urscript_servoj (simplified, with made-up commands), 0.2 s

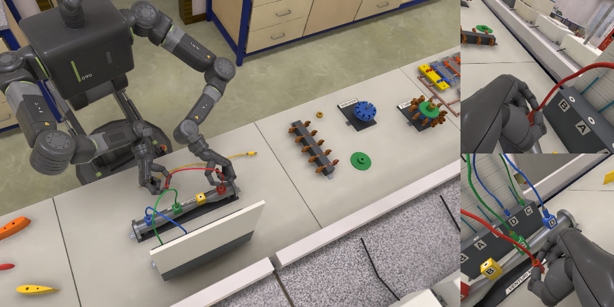R joints 100 7 -126 109 -159 99 25, 541 -13 64, 78 42 -47, 47 -88 0, 2, tips 18 34 106, 18 58 108, 6 45 62, -10 43 56, -22 42 51. L joints 67 32 -72 100 -2 -76 151, 661 122 102, 75 -44 -49, -50 -86 1, 0, tips 19 -37 106, 19 -56 107, 6 -44 73, -10 -40 65, -21 -39 59. Torso joints 186. Base. Camera 1005 -205 1120, -36 36 -86, 62 78 7
right: servoj([1.7400, 0.1302, -2.2067, 1.9106, -2.7723, 1.7221, 0.4328])
right: rq_move(248)
right: set_thumb([0.018, 0.034, 0.106])
right: set_index([0.018, 0.058, 0.108])
right: set_middle([0.006, 0.045, 0.062])
right: set_ring([-0.010, 0.043, 0.056])
right: set_little([-0.022, 0.042, 0.051])
left: servoj([1.1624, 0.5615, -1.2621, 1.7455, -0.0265, -1.3275, 2.6428])
left: rq_move(255)
left: set_thumb([0.019, -0.037, 0.106])
left: set_index([0.019, -0.056, 0.107])
left: set_middle([0.006, -0.044, 0.073])
left: set_ring([-0.010, -0.040, 0.065])
left: set_little([-0.021, -0.039, 0.059])
set_torso([0.186])
set_base([0.000, 0.000, 0.0000])

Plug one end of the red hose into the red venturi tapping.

right: servoj([1.7421, 0.1308, -2.2052, 1.9082, -2.7705, 1.7185, 0.4298])
right: rq_move(255)
right: set_thumb([0.018, 0.041, 0.102])
right: set_index([0.020, 0.053, 0.106])
right: set_middle([0.006, 0.044, 0.063])
left: servoj([1.1412, 0.5537, -1.2714, 1.7196, -0.0405, -1.3088, 2.6541])
left: set_thumb([0.017, -0.037, 0.107])
left: set_index([0.018, -0.059, 0.109])
left: set_middle([0.006, -0.044, 0.074])
left: set_ring([-0.010, -0.040, 0.066])
set_base([0.000, 0.000, -0.0002])
